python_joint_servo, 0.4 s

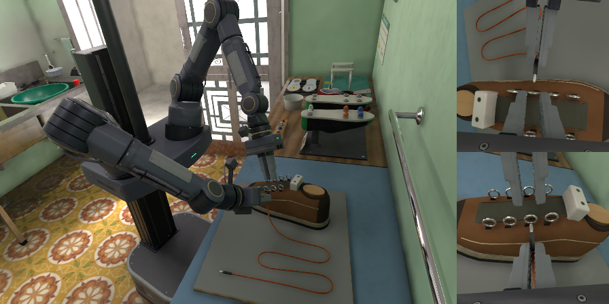R joints 19 55 21 95 45 28 25, 549 -35 111, 24 80 -55, 90 2 43, 5. L joints -21 41 -9 106 19 9 80, 533 27 144, 42 -37 -83, -90 -3 -44, 15. Torso joints 512. Base. Camera 877 -568 672, -54 65 -53, 80 58 -11
right.servo_j([0.336, 0.961, 0.364, 1.661, 0.778, 0.496, 0.440])
right.gripper.move(0.005)
left.servo_j([-0.363, 0.715, -0.152, 1.858, 0.325, 0.149, 1.393])
left.gripper.move(0.015)
torso.move(0.512)
base.move(0.000, 0.000, 0.000)

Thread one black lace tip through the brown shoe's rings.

right.servo_j([0.353, 1.017, 0.375, 1.611, 0.773, 0.541, 0.416])
right.gripper.move(0.000)
left.servo_j([-0.394, 0.751, -0.211, 1.841, 0.317, 0.142, 1.406])
